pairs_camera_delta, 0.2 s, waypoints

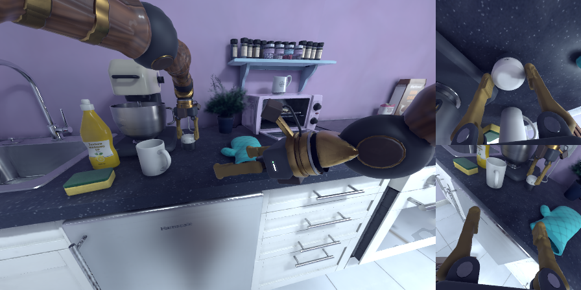R 44 34 319, -66 15 74, 68 -29 67, 100. L -129 -40 627, 1 93 37, 98 7 -19, 61. Camera 257, -1 -93 -38

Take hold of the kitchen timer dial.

R: position x=+0 y=+0 z=+0 | L: position x=-1 y=+0 z=+0 grip=-4
